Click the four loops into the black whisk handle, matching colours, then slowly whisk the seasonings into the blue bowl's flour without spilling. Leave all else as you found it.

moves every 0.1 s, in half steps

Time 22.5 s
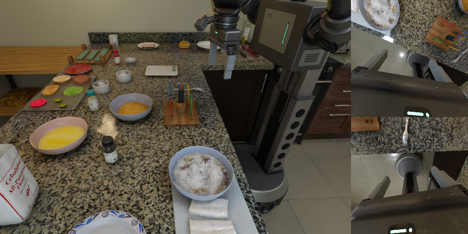C535 R557579522500600500477500597110e548485580 L535563407500600500477500597110e598487401

hold
B502500494
B506500479
R499500501 L497500503 B511500462
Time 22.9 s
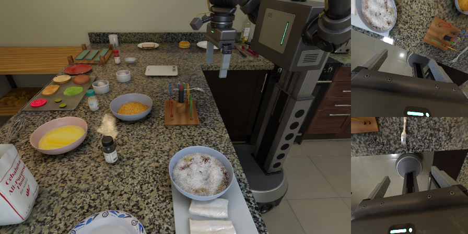C535 R557579525500600500481500598110e548485582 L530563411500600500481500598110e594487402

B514499452
B514499454
B510500468
B504500487
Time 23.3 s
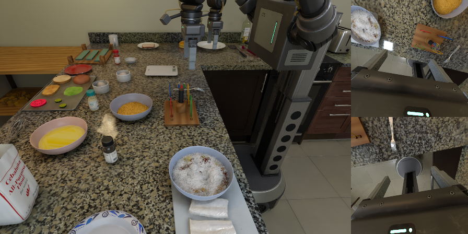C535 R551580537501600500492500600110e551485594 L511563427501600500492501600110e574487410

L512498489
hold
hold
hold
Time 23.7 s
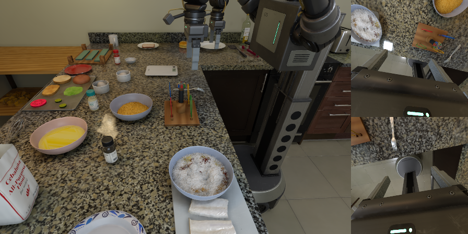C535 R553579535500600500492500600110e552485594 L514563425500600500492500600110e574487410

L493500507
hold
hold
hold
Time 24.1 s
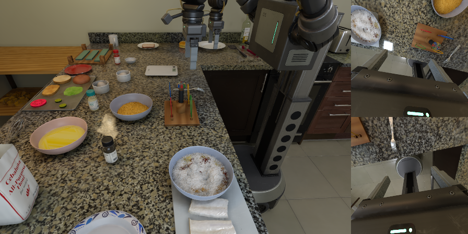C535 R552579536500600500492500600110e551485594 L513563426500600500492500600110e574487410

hold
hold
L494516510500508500460
L490534515500518500460
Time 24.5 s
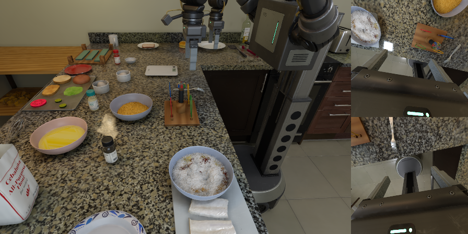C535 R552579536500600500492500600110e551485594 L513565426500600500495500600109e574487410

L487548515500540503460
L484554512500562506460
L481558512500576506460e482534487
L477560514503582505460e475548483
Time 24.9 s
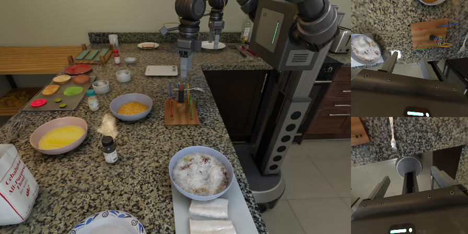C535 R552579536500600500492500600110e552485594 L509576429497600501537500593052e570492409

L475562516503582505470e472548486
L473562516503582505500e471550490
L471562517504582504500e469550499
L471562520504584504500e468554503
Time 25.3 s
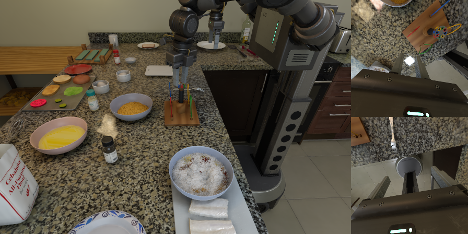C535 R552579536500600500492500600110e551485594 L504588432497600506581499559030e564502407

L471562520504584504500e465554509
L473562521504580504500e465552515
L474566520504566501500e466552520
L480568520503548500500e468556517
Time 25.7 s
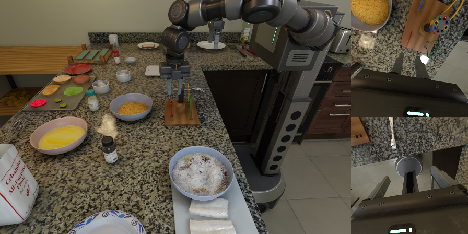C535 R552579536500600500492500600110e552485594 L499601436499600510599499512030e558513410

L487560515501526501500
L495546509
L500526503
L503508500500500500500
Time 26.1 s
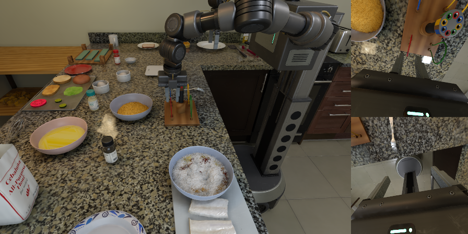C535 R552579536500600500492500600110e551485594 L497609438500599510600500505030e554520411

hold
hold
hold
L499508501
L500514500500500500470
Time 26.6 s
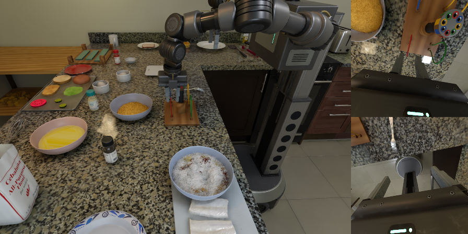C535 R552579536500600500492500600110e551485594 L497610438500599510600500505030e554521411

L501514501
hold
hold
hold
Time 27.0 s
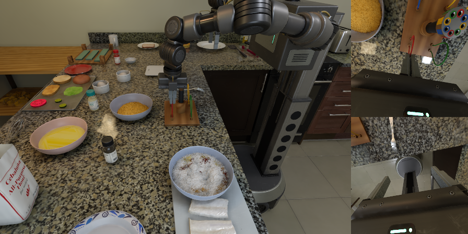C535 R552579536500600500492500600110e551485594 L498612438500599510600500505002e554522411

hold
L500496500
L500484500
L500468500
L500444500
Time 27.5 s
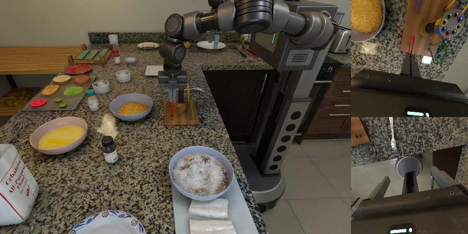C535 R552579536500600500492500600110e551485594 L497609438500599510600500505002e554520411

L500424500
L500402500
L501388501
L503382503
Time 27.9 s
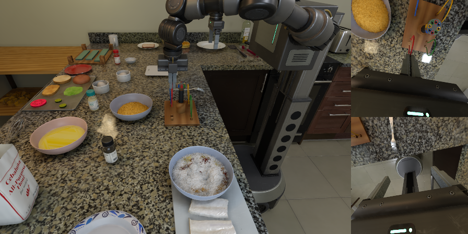C535 R552579536500600500492500600110e551485594 L497591438500599511600500505002e557510413

L505384507500502500500e520430531
L512396519e523432531
L522410536e529430531
L537444552e528450514
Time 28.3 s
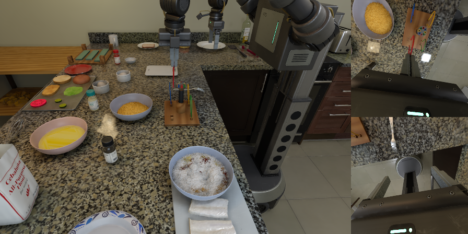C535 R552579536500600500492500600110e551485594 L500570441499599511600500504002e562496419

L545468564
L542492559
L529502542
L514506523
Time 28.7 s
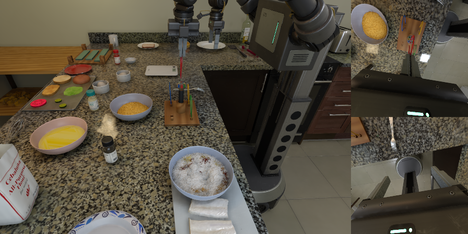C535 R552579536500600500492500600110e552485594 L507566452499599510600500504002e565492418

L505504510
hold
hold
hold
L500508500
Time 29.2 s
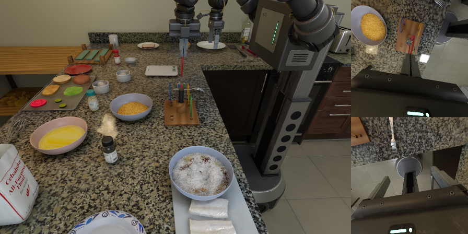C535 R552579536500600500492500600110e552485594 L508566454500599511600500504002e565492418

L500520500499498499500
L500528500
L500530500
L500526500
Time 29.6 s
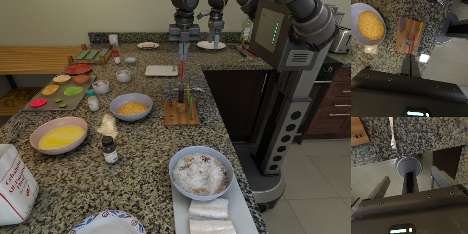C535 R552579536500600500492500600110e552485594 L508571454500600510600499504002e563495417

L500522500
L500518500
L500520500
L500522500
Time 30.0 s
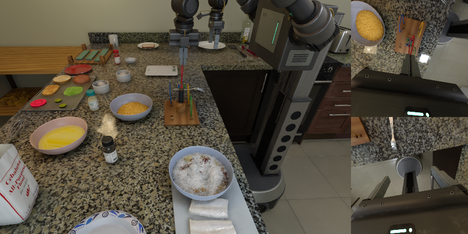C535 R552579536500600500492500600110e552485594 L508575454500600510600499505002e562498416

L500522500
L500520500
L501524499
L501526499
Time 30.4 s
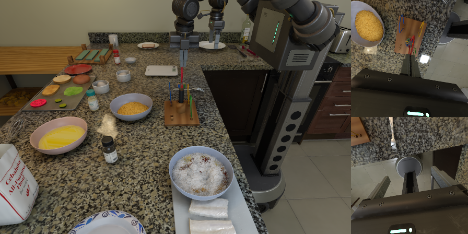C535 R553579536500600500492500600110e551485594 L508577454499599510600500505002e562499415

L497524497500500497500
L497514497
L497504497
L499498499
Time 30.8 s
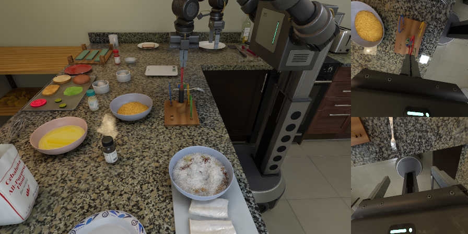C535 R552579536500600500492500600110e552486594 L508577454500599511600500505002e562499415

L499492499
L501490499
hold
hold
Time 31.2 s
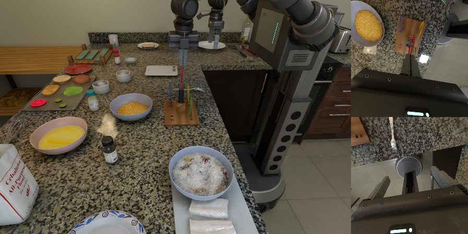C535 R552579536500600500492500600110e552485594 L508576454500599510600499505002e562498416

hold
hold
L500504500
L501508501500500500516
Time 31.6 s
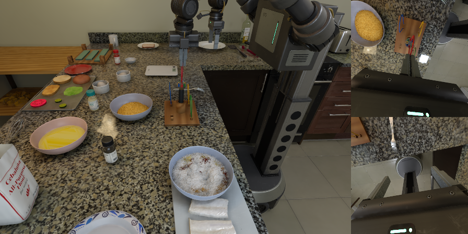C535 R552579536500600500492500600110e552485594 L508576453500599511600499505002e562498415

L501508501
hold
hold
L500498500500502500512
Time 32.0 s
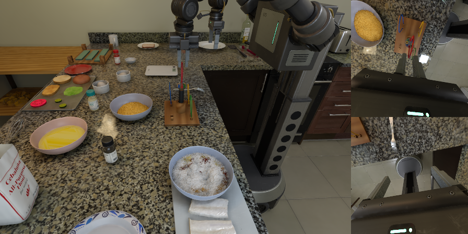C535 R552579536500600500492500600110e552485594 L508577454500599511600499505018e562499415

L497484500499506501500
L497470500500516503500e509474514
L496464504500534503500
L496468510500554500500
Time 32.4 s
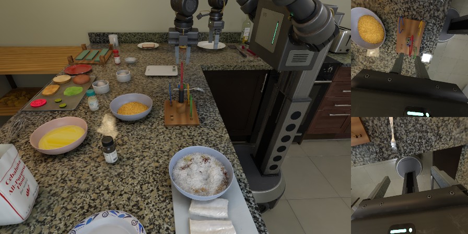C535 R552579536500600500492500600110e552485594 L507573454500599511600500493030e563495418

L497476519500570500500
L500486527500578500500
L502494534500580500500
L505498537500580500500
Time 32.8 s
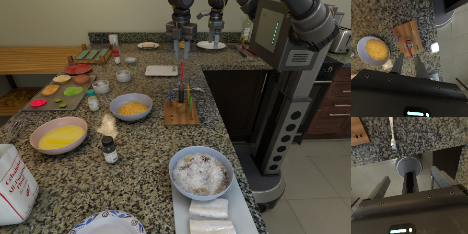C535 R552579536500600500492500600110e552485594 L507569459506599509584500445030e562491427

L508500536500582500500
L511502539500582500500
L512504540500580500500e494492543
L512510540500580500500e489502536
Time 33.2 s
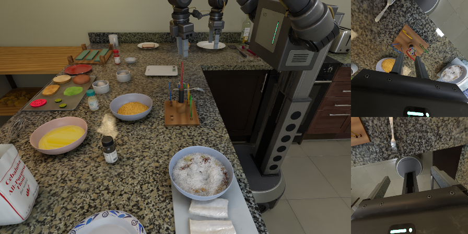C535 R552579536500600500492500600110e552485594 L509570466510599504542500409030e561488436

L511516539500582500500e492502533
L512520535500580500500e495500533
L513522533500580500500e492504527
L515526532500582500500e494504524
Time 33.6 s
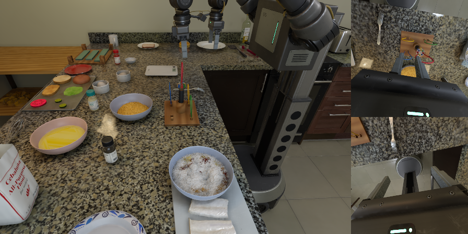C535 R552579536500600500492500600110e551485594 L511573473511599499487500401030e559489443

L513528528500580500500e493508517
L513530522500580500500e494510513
L511532518500582500500
L512532513500580500500
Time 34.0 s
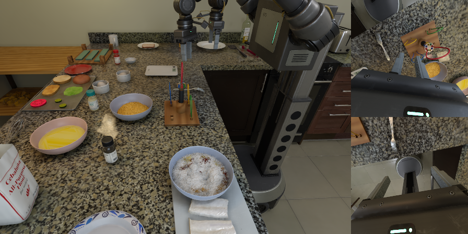C535 R552579536500600500492500600110e552485594 L514579478508599493436500423030e558490446

L512532511500580500500e494506500
L515532508500580500500e494508495
L514532505501578499500
L513534503501572499500e497508495
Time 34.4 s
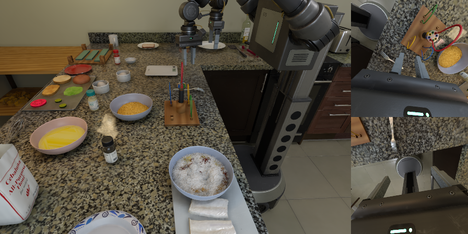C535 R552579536500600500492500600110e551485594 L516586480504599490405500467030e557491447

L510544504500556500500e487522488
L509556502501536501500e479534487
L504574501500516500500e473546492
L501586499e470554497
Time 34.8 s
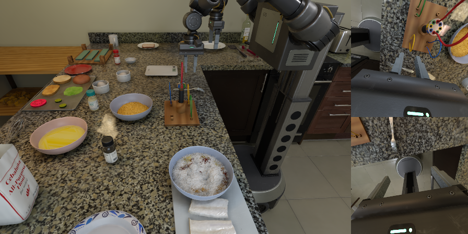C535 R552579536500600500492500600110e551485594 L518597481501599490400500496030e554497445

L500576500500500500500
L500552500e481540494
L501526501e488526495
hold
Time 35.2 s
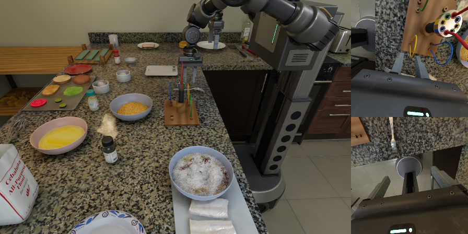C535 R552579536501600500492500600110e551485594 L518608481501599490400500496030e549506445

hold
hold
hold
L499506499
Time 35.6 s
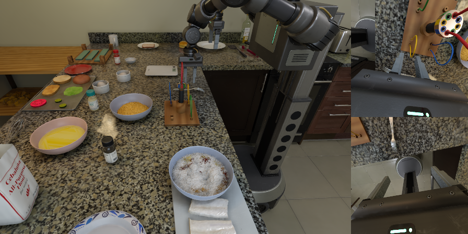C535 R552579536500600500492500600110e552485594 L518608481501599490400500496030e549506445

L497512497500500500470
hold
L500504500
hold
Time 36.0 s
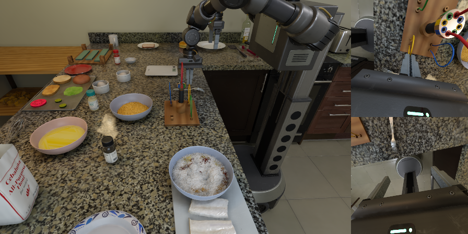C535 R552579536500600500492500600110e552485594 L518610480501599490400500496002e549507445

L501498501
L500486500
L500470500
L499450499500494500500
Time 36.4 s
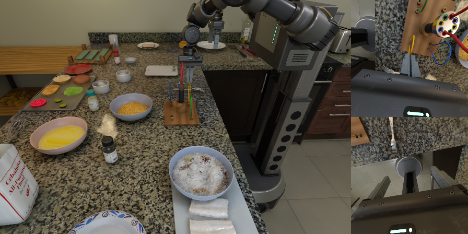C535 R552579536500600500492500600110e552485594 L518606480501599490400500496002e549505445

L499438499500486500500
L494438500500468500500
L492446500500450500500
L487456497500434500500
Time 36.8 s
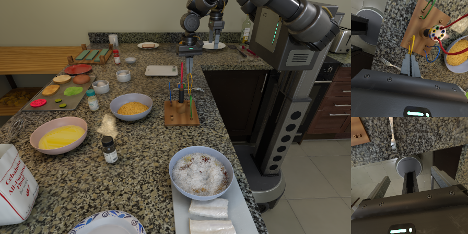C535 R552579536500600500492500600110e551485594 L516595480503599490405500470002e552500444

L487462494500428500500
L487464491500426500500
L490464491500426500500
L491464489500426500500
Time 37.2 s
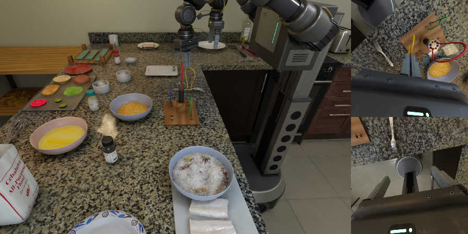C535 R552579536500600500492500600110e551485594 L514587478507599493431500427002e553499442

L492464491500426500500e507488495
L492466488499426499500e513480498
L494464486499424499500e512482492
L496464486500426500500e513480485
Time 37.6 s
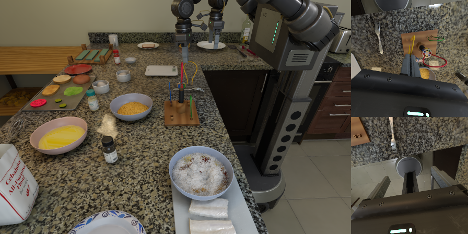C535 R552579536500600500492500600110e551485594 L512580476510599497476500403002e554497441

L499464486500426500500e513484479
L501464484500426500500e517480478
L502464486500426500500e518482476
L505464486500424500500e521478476
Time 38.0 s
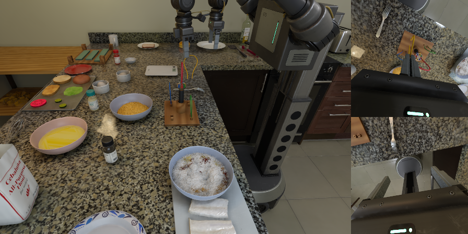C535 R552579536500600500492500600110e551485594 L513573473510599503527500404002e558493437

L506464487500424500500e521478473
L509464487500426500500e520482472
L509462487500426500500e522480472
L511464488500426500500e521482473
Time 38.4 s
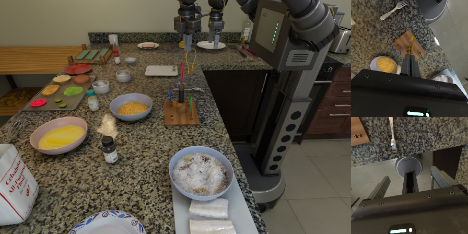C535 R552579536500600500492500600110e551485594 L514566470507599508571500430002e562489431

L511464491500424500500e524478476
L514464494501424499500e526480477
L515464495501424499500e526482477
L514462496500426500500e527478481
